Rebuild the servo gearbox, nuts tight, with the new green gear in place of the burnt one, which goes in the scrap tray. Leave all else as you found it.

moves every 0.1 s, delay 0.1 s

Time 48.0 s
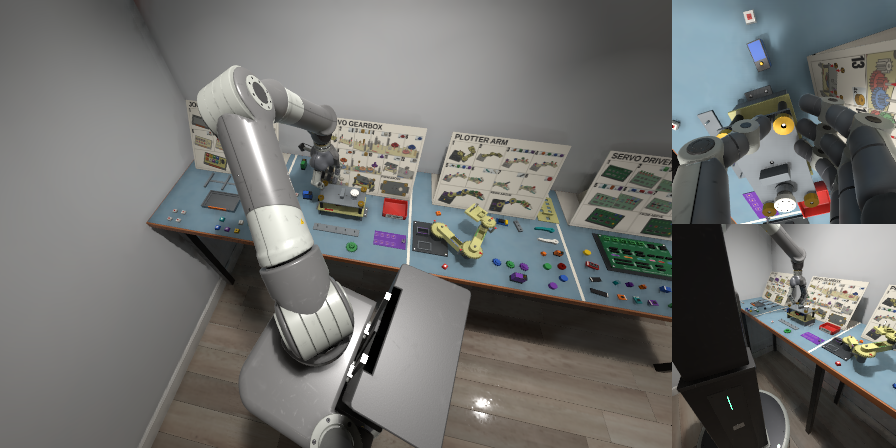C556 R483688430502600503560497580029t500473676i530525678m500525678r470525678e451563353 E436556

R500500501500553500500
R500500501500553500500
R500500500500553500500
R500500500500553500500
R500501500500552500500
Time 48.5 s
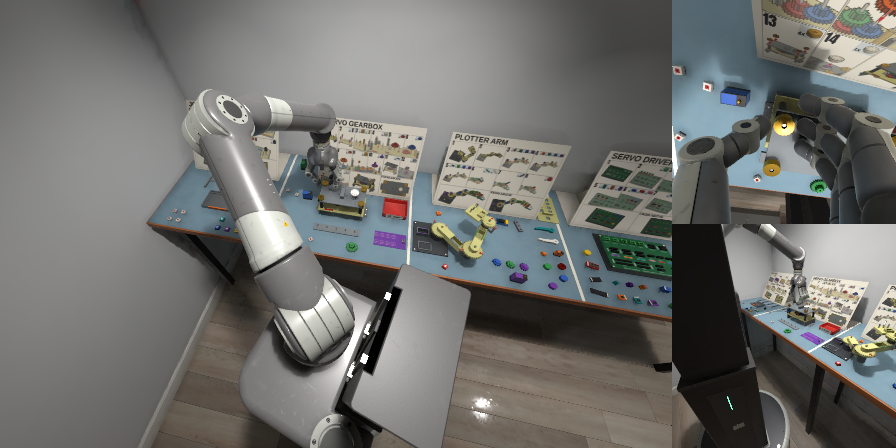C556 R483688431503600500599497489029t500473676i530525678m500525678r470525678e439573354 E436556

R500501500500552500500e483526502
R500500500500553500500t500504500i500496500m500495500r500497500
R500500501500553500500m500494500r500496500
R501500502500549500500t500504500i500495500r500496500
R501500501500530500500t500504500i500495500m500499499r500496500
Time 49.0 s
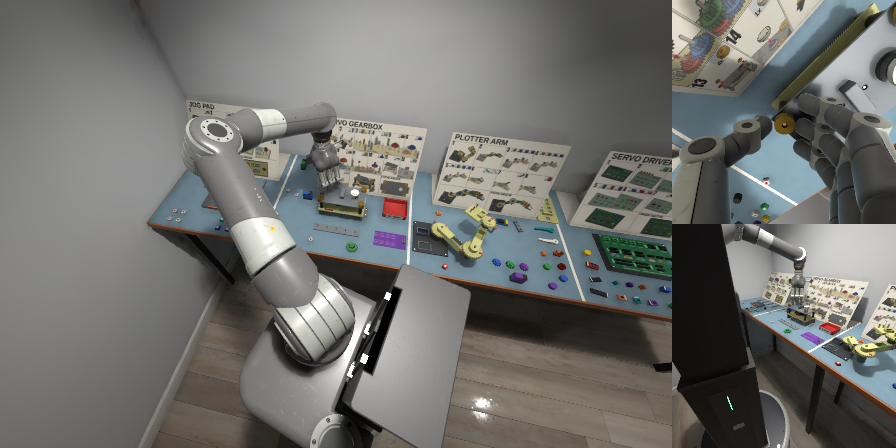C556 R483688431501600497542497409024t500475676i530522678m500523679r470523678e431586355 E436556

R499501501500510500500t500504500i500495500r500496500
Rt500504500i500497500m500499499r500496500
Rt500501499i500500499m500495499r500501500
R500500499500495500500t500504498i500499499m500493498r500500499
R499500499500475500500t500507497i500498499m500491498r500498499
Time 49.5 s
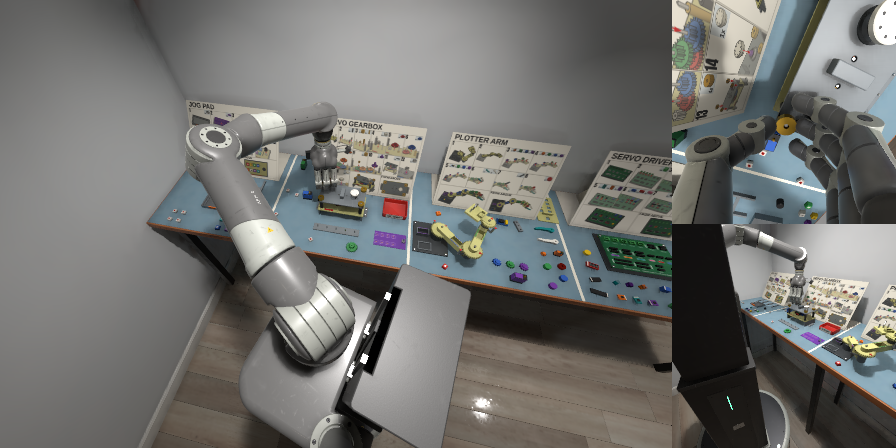C556 R483688431501600497516497401021t500479676i530517678m500524679r470518678e430590355 E436556

R499500500500454500500
R499499499500445500500i500498499
R499499499500443500500t500507498m500491498
R500500499500443500500i500499500r500499500
R500500498500443500500i500499500e514478498
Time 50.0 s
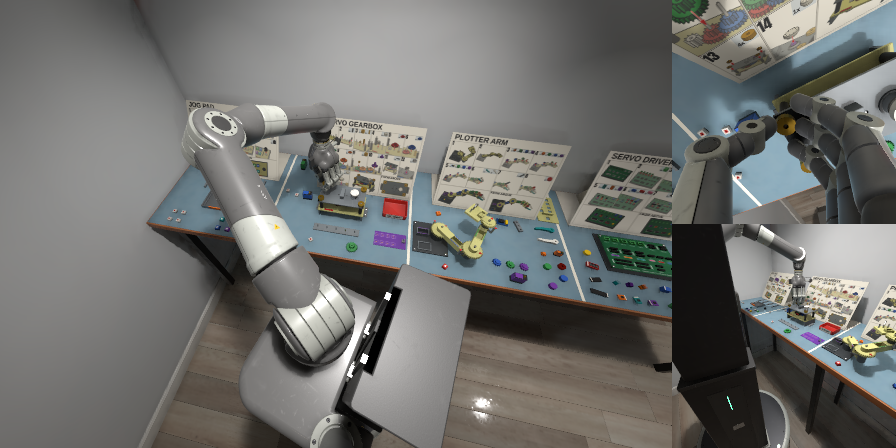C556 R483688431503600498583497444020t500480675i530515676m500523679r470516677e435579354 E436556

R500500498500444500500m500490497
R500500499500444500500
R501500499500444500500
R501500499500444500500
R501500499500443500500
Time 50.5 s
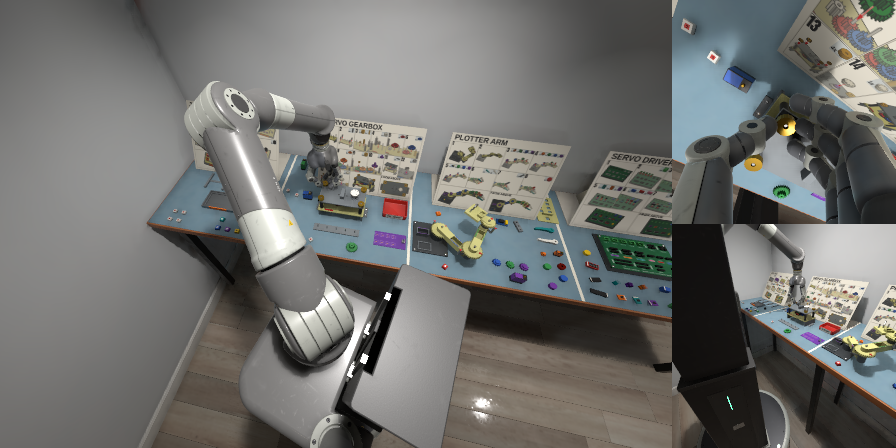C556 R483688430503600502588497547019t500480675i530514676m500523679r470515677e445567353 E436556

R502500500500443500500
R502500500500444500500
R502500500500444500500
R502500501500444500500
R501500501499443500500
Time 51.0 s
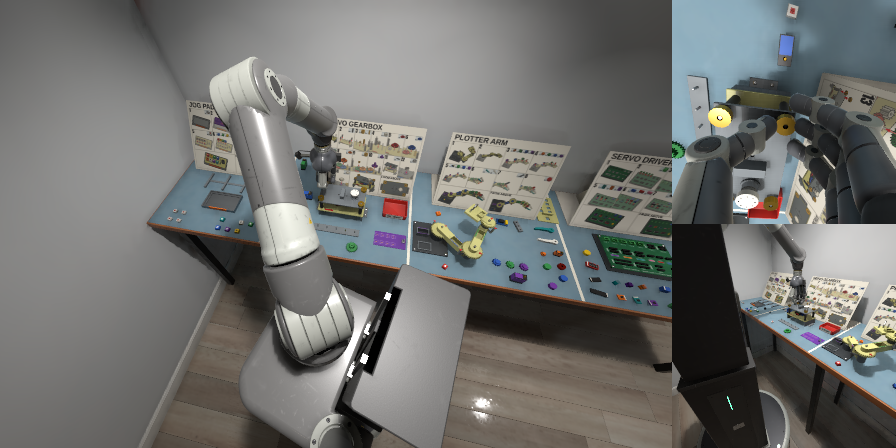C556 R483688430500600504498496600019t500480675i530514676m500522679r470515677e461558353 E436556

R501500501499443500500
R501500502500444501500e524498503
R501500502500444501500
R500500502500444500500
R500500502500444500500
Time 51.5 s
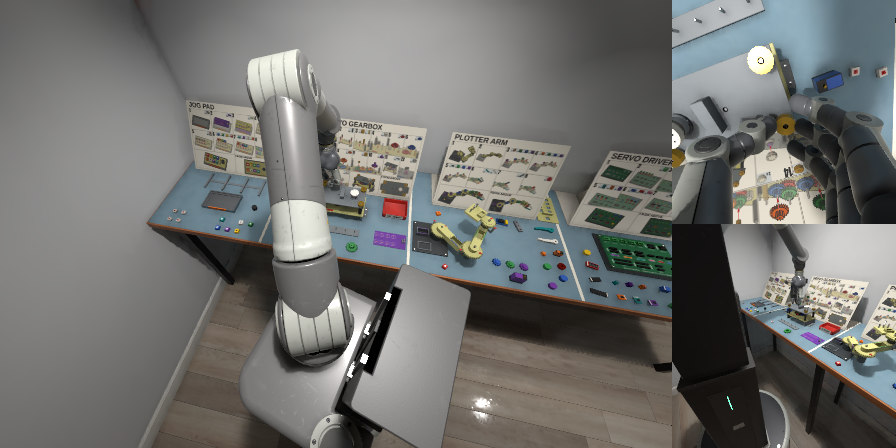C556 R484688430497600502410497544019t500480675i530514676m500522679r470515677e475555355 E436556

R500500502500443500500
R499501501500443500500
R499501501499444500500
R499500501499444500500
R499500501500448500500
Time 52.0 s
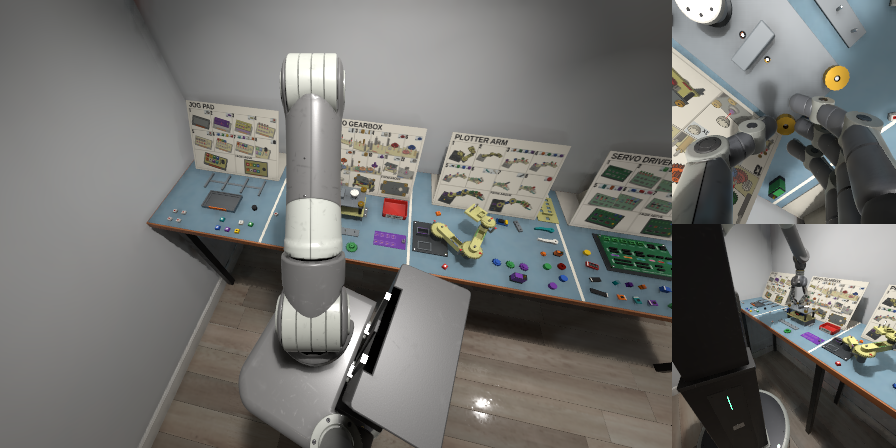C556 R484688431498600498420497440019t500480675i530514676m500522679r470515677e487556356 E436556

R499497500500468500500
R499493500
R499491500e506496497
R500491499e508496496
hold
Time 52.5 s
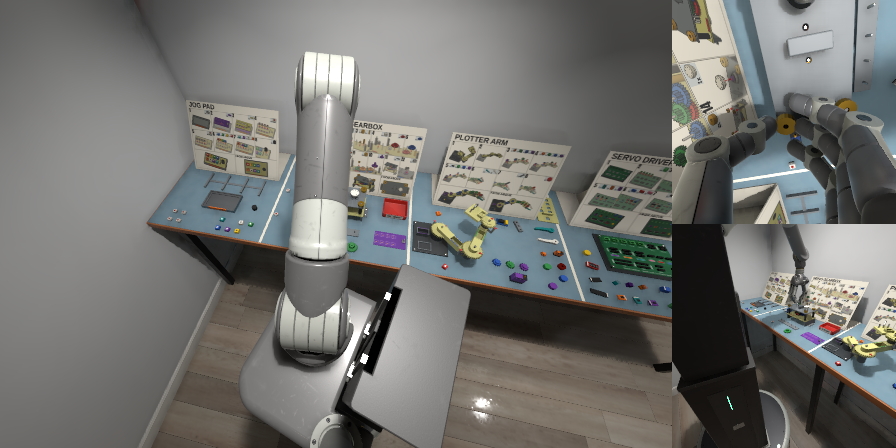C556 R483685431499600497459497409019t500480675i530514676m500523679r470515677e492556356 E436556

hold
hold
hold
R496495498500514500500
R489492497500530500500
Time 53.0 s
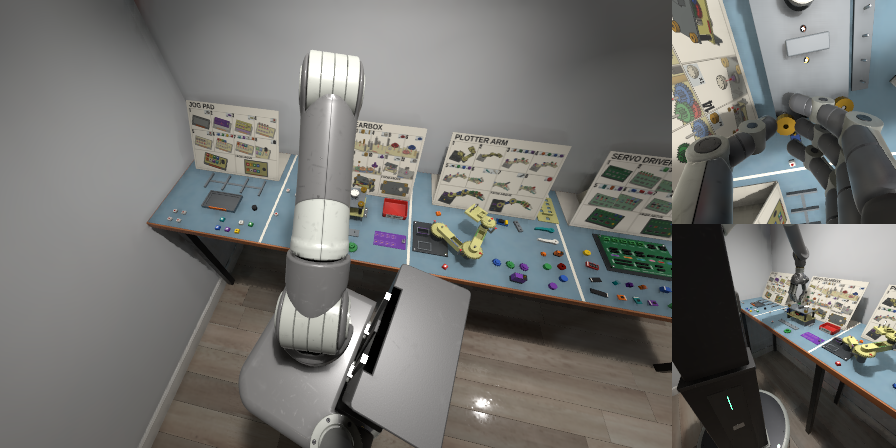C556 R484684431499600497458497409019t500480675i530514676m500523679r470515677e493555355 E436556

R480494495500540500500
R474498493500546500500
R472500492500549500500
R471500492500549500500
R472501491500548500500
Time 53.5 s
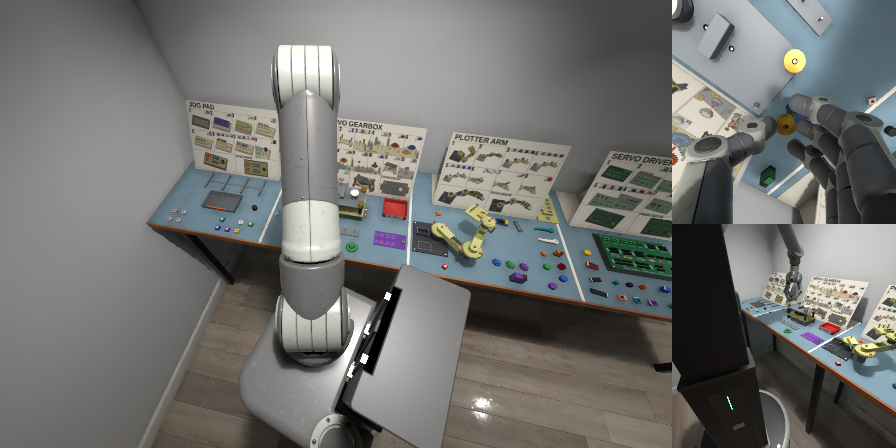C556 R473682428497600499407497464019t500480675i530514676m500523679r470515677e482551352 E436556

R473503492500548500500
R475506493500549500500
R477509494500549500500
R478512494500549500500
R480516494500550500500
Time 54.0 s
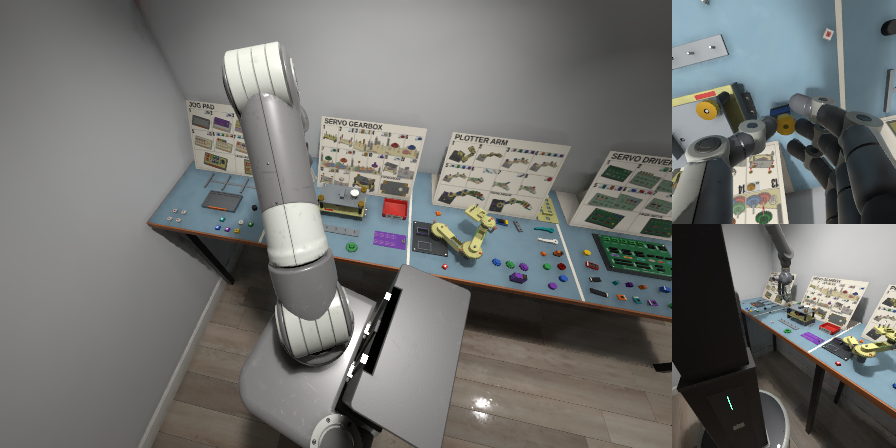C556 R458685424497600502416497554019t500480675i530514676m500523679r470515677e465550349 E436556

R481520494500551500500e463514498
R483524495500552500500
R484526496500553500500
R485528496500554500500
R486527496501550500500
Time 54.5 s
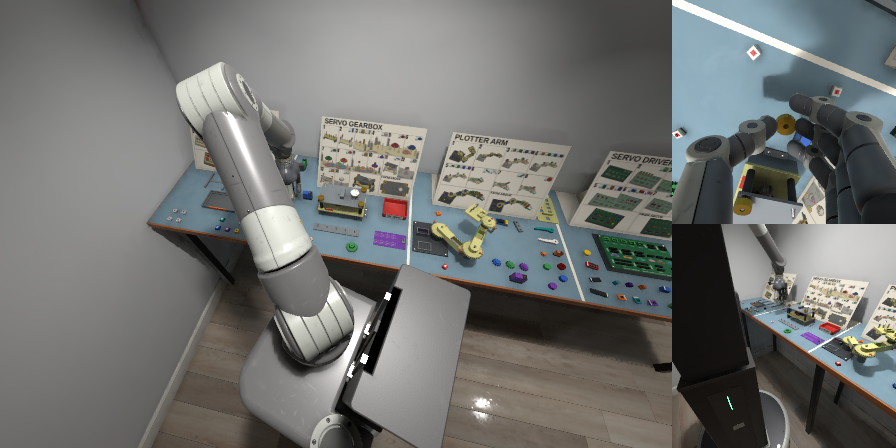C556 R448696421500600503499497600019t500480675i530514676m500523679r470515677e446559348 E436556

R490524497501535499500
R495520498501520500500
R498516499500509500500
R500513500500503500500t500505499m500493498r500499500
R500507500t500501500m500498500r500499500
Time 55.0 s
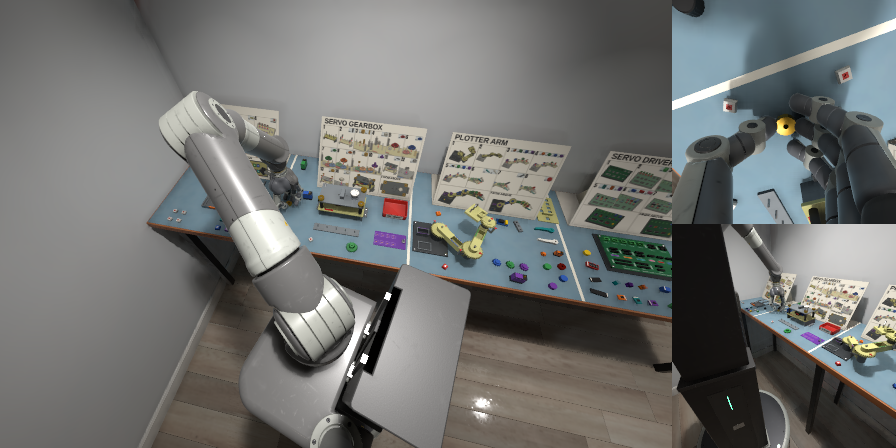C556 R444709420502600502555497584019t500480675i530514676m500523679r470515677e434570348 E436556

Rt500499500i500501500m500501500r500501500
Rt500498500i500503500m500502500r500503500
Rt500496499i500504500m500503499r500505500
Rt500495499i500506500m500504499r500507500
Rt500494500i500508501r500507501
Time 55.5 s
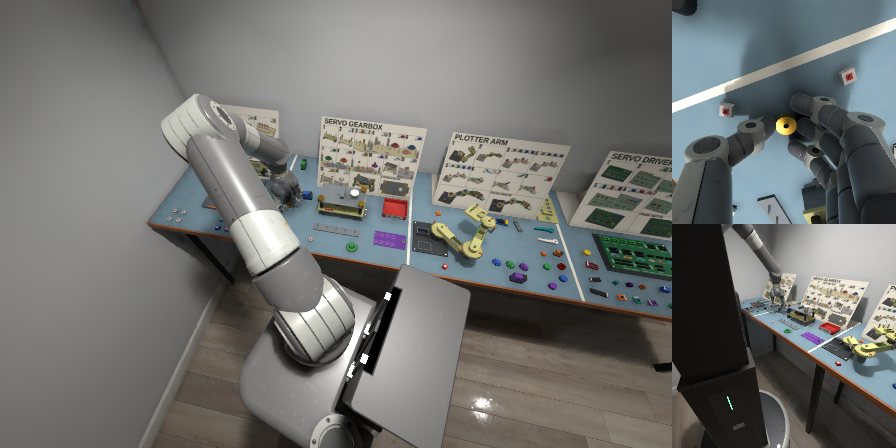C556 R444711420502600503555497583024t500478675i530516676m500525679r470517677e434571349 E436556

Ri500507501m500501500r500506501
Rt500497501i500505501m500499500r500504501
Ri500503501
Ri500502501
Rr500501500
Rm500499500
R500498500
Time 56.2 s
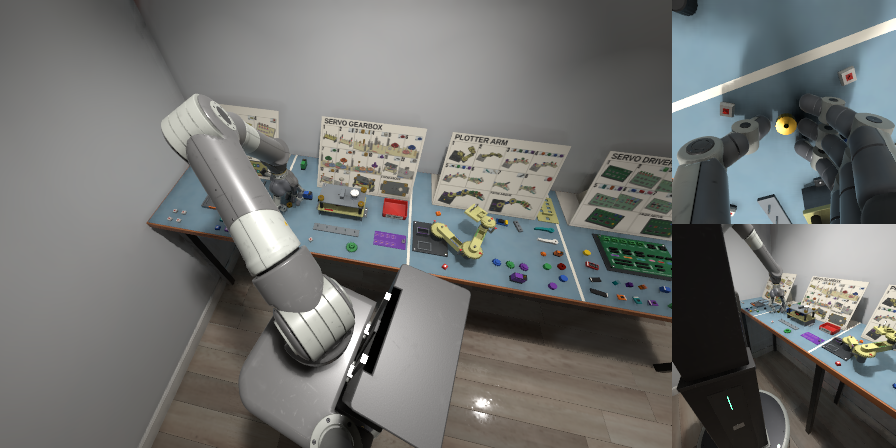C556 R444711420502600503555497583031t500472676i530525678m500527678r470525678e434571349 E436556

R500492500
R501484500500505500500
R506475498500520500500
R511468497500536500500
R514465497500545500500
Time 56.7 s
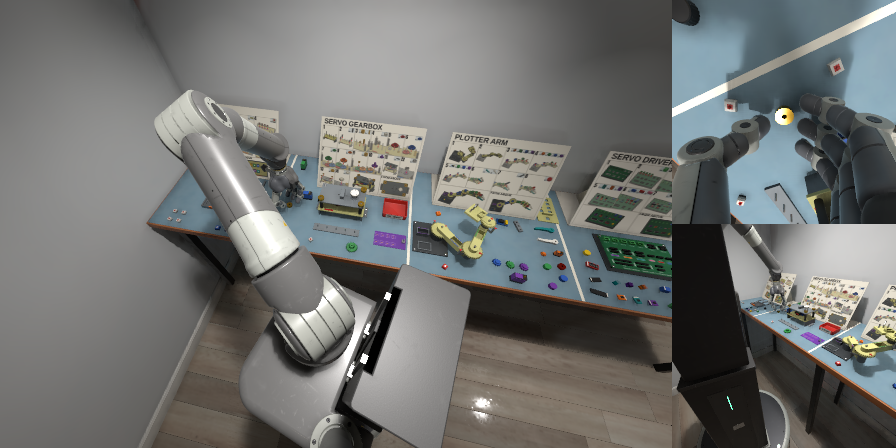C556 R445704420502600503566497575031t500472676i530525678m500526678r470526678e433568346 E436556

R515465497500548500500
R516466497499549500500
R519469496499550500500
R524478495499550499500
R529486494499549499500e490510499
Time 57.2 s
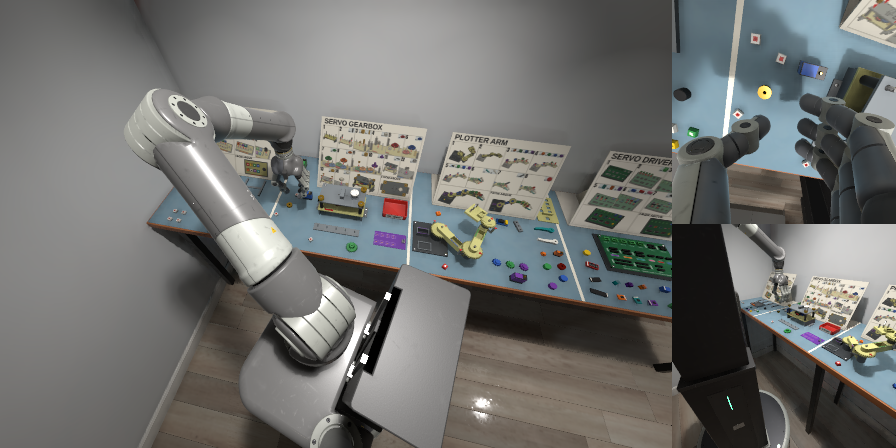C556 R454685418503600500600497493031t500472676i530526678m500526678r470526678e428563337 E436556

R534494493499549500500e492514504
R537500493500549500500
R539504492500549500500
R535506492499545500500
R525509494499532500500
